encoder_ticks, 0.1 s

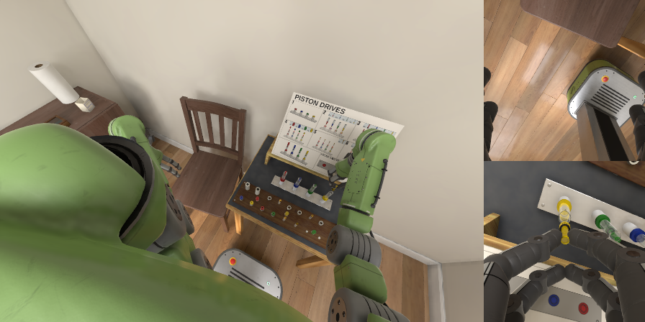R joints -5 15 34 64 120 148 12, 569 -157 162, 0 1 -100, -38 92 0, 2, tips 18 -8 147, 18 10 147, -18 6 146, -18 -6 146. L joints 60 -36 88 59 57 -143 117, 259 504 185, 0 0 -100, 51 -86 0, 126, tips 18 74 147, 18 -74 147, -18 -74 147, -18 74 147. Torso joints 756. Base. Camera 95 34 822, 49 26 -84, 47 -88 0
1996,2218,2432,2781,3411,3738,2179,2,18,-8,147,18,10,147,-18,6,146,-18,-6,146,2732,1635,3049,2720,2693,418,3377,126,18,74,147,18,-74,147,-18,-74,147,-18,74,147,756,0,0,2048

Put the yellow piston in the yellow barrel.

1997,2216,2427,2785,3415,3731,2184,0,18,-2,145,18,2,144,-18,2,144,-18,-2,144,2732,1635,3049,2720,2693,418,3377,126,18,74,147,18,-74,147,-18,-74,147,-18,74,147,756,0,0,2048
